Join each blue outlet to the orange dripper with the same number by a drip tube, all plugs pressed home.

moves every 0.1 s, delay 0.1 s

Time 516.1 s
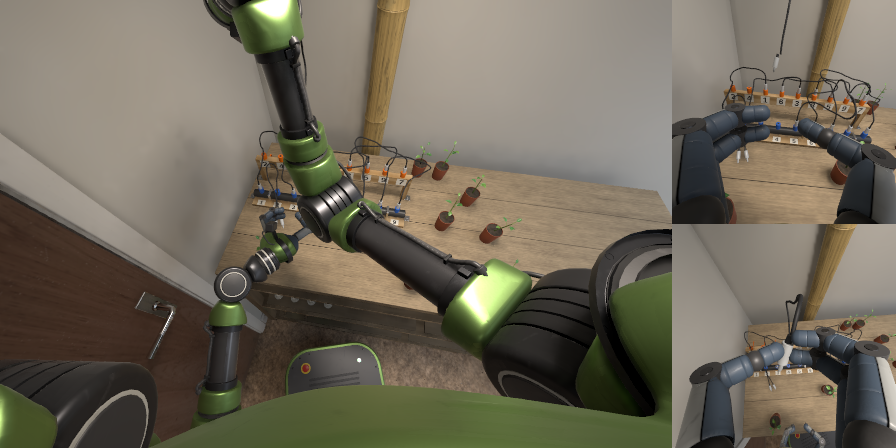C560 R470557387517565574598495481004t500492628i512515630m488511632e497600317 L470642344513517598599500486027t500522629i512478630m488478631e442650207

hold
hold
hold
hold
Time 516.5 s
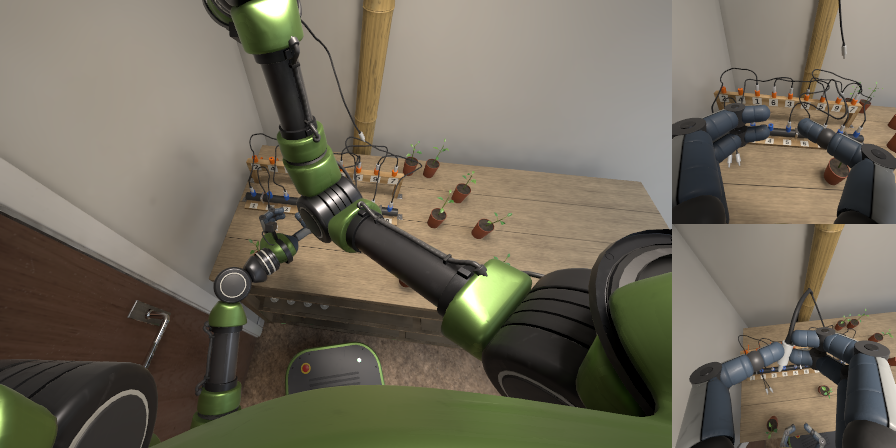C559 R470557387517564575598495481005t500492628i512515630m488511632e498600318 L470642345514517598599500486027t500522629i512478630m488478631e442650208

hold
hold
hold
hold
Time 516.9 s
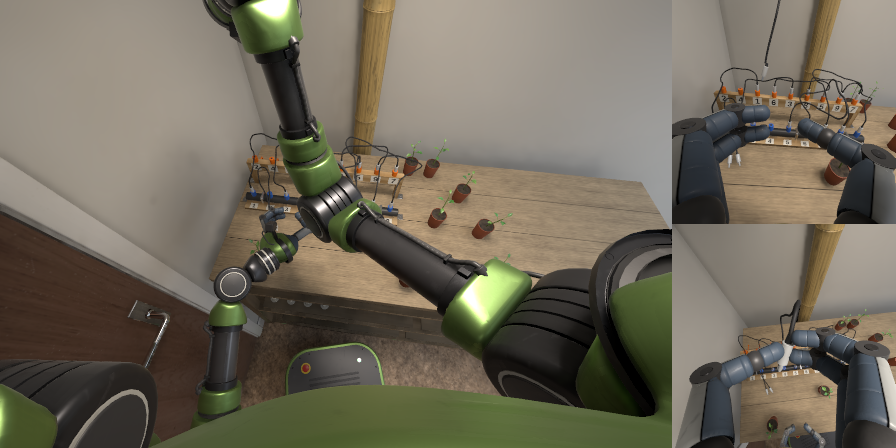C560 R470557388518565574598495481005t500492628i512515630m488511632e498600318 L470642345514517598599500486027t500522629i512478630m488478631e442650208

hold
hold
hold
hold
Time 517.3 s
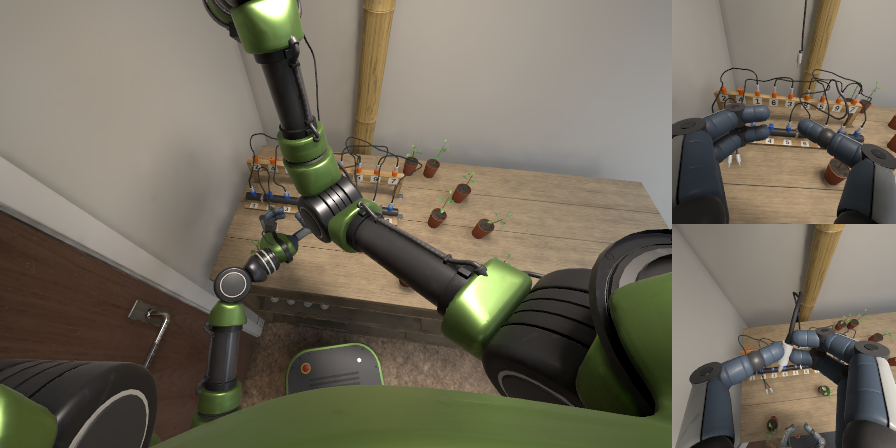C559 R470557388517564574598495481005t500492628i512515630m488511632e498600318 L470642345514517598599500486027t500522629i512478630m488478631e442650208

hold
R499499498 L499501501
R496499498 L495504504
R491499498 L491509509
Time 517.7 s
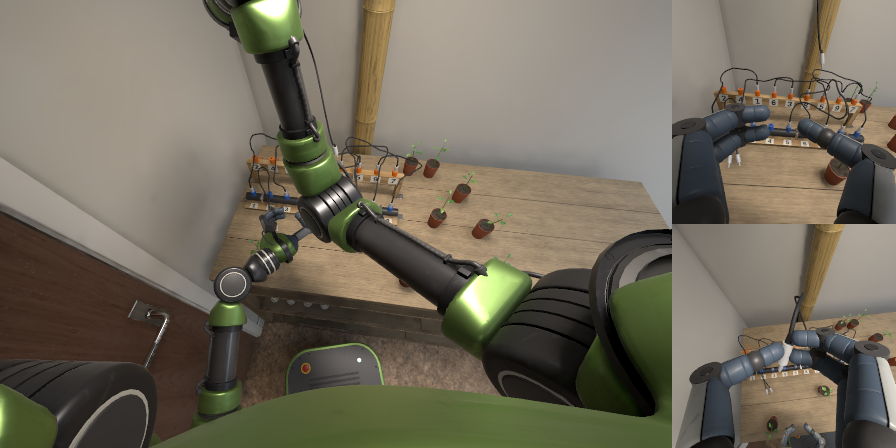C559 R470557388518564574598495481005t500492628i512515630m488511632e498600318 L470642345514517598599500486027t500522629i512478630m488478631e442650208

R487499498 L487513513499500501500
R484499497 L483515516
R482500497 L481516518
R481500496 L479516518
